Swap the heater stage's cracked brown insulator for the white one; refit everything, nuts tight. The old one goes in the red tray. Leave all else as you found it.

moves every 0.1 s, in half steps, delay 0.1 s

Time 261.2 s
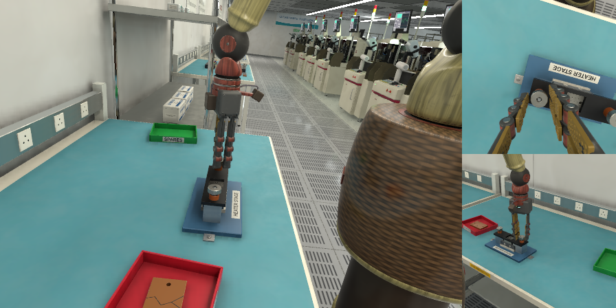C523 R499573428501600501548500412037e548411420

R502496501500392500500
R504498500500392500500
R503498499500392500500
R503496499502392501500
R502496501502392501500
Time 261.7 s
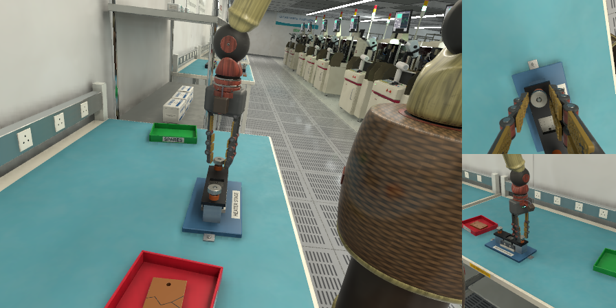C523 R499573428500600501600500496037e548410419

R504496500500392500500
R503496499500394500477
R502496501500394500500
R502496501500400500500
R503498502500436500500
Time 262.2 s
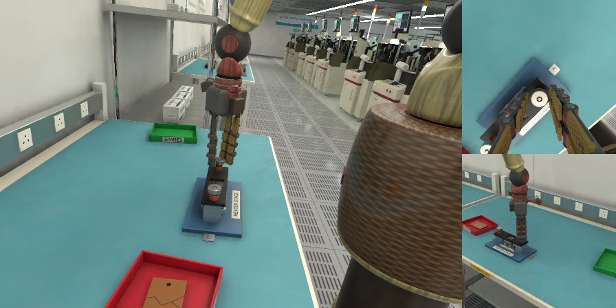C523 R499573428500600500557500582037e548410420

hold
hold
hold
R503496499500500500500
hold
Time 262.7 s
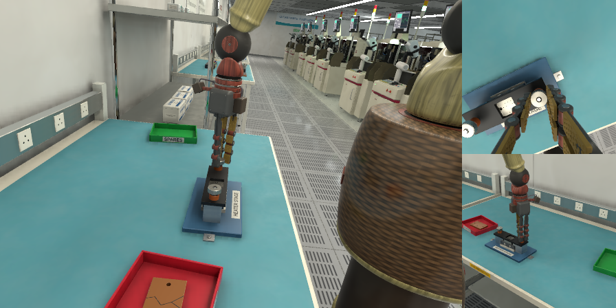C523 R499573428500600500541500591026e548410420

hold
R502496501500546500500
R502496501500592500500
R502496501499608502500
R502496501499610502500
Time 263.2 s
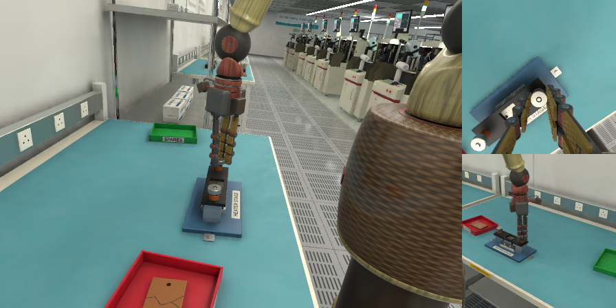C523 R499573428500600501576500565026e548410419

R502496501499610502500
R502496501499604502500
R502496501499578502500
R502496501499552502500
R502496501499540502500
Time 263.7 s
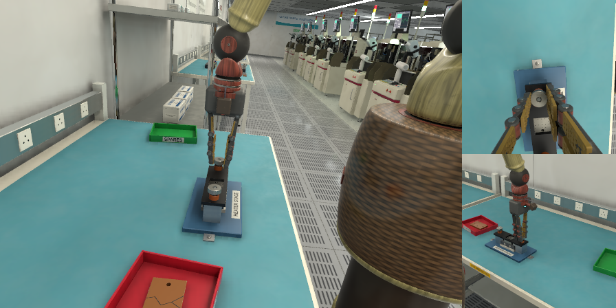C523 R499573428501600501599499484026e547411419

R502496504499536502500
R502496504499536502500
R502496504502540501500
R503496502502566501500
R503496502499594502500
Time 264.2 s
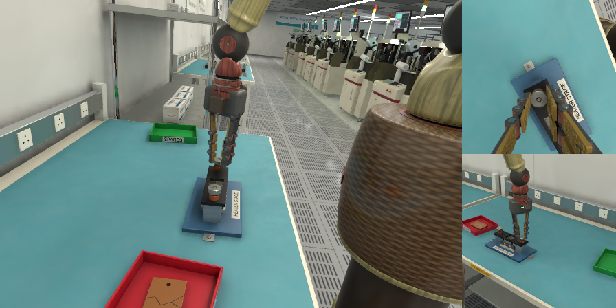C523 R499573428501600501585500447026e547411419

R503496502499606502500
R505496503502610501500
R505496503502610501500
R505496503502608501500
R505496503502608501500
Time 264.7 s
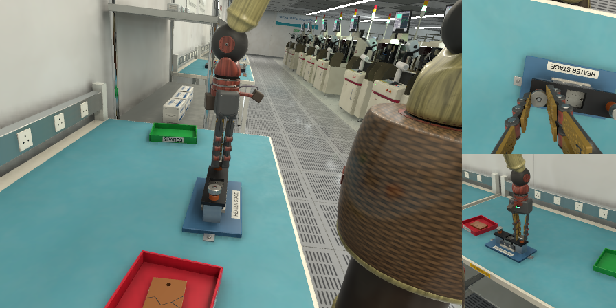C523 R499573428502600500500500400026e547411420

R505496503502604501500
R506496501502580501500
R506496501502552501500
R506496501502538501500
R506496501500536500500
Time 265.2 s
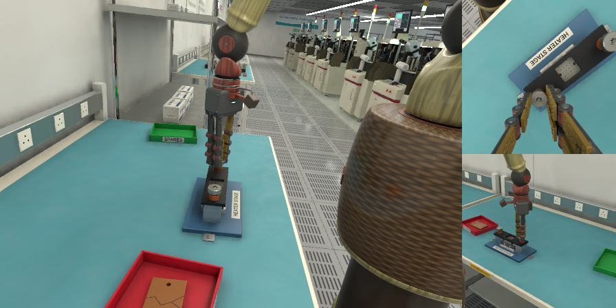C523 R499573428501600500432501426026e548411420

R506496501500536500500
R506496501500540500500
R506496501500566500500
R506496501500594500500
R506496501500606500500
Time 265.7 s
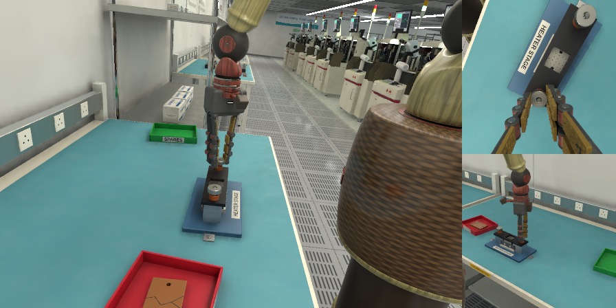C523 R499573428501600500405501468026e548411420

R504496500500610500500
R505496499500610500500
R505496499500608500500
R504496500500608500500
R503496499500610500500
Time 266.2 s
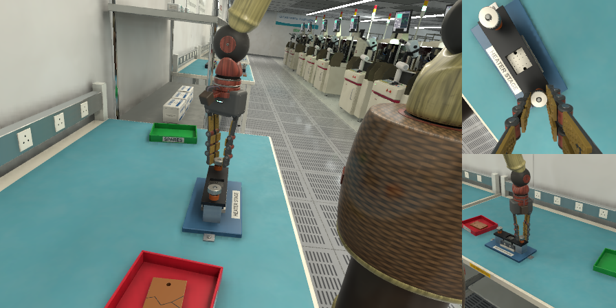C523 R499573428501600499424501565026e548411420

R503496499499610502500
R503496499499600502511
R503496499500556500500
R503496499500506500500
R503496499500478500500
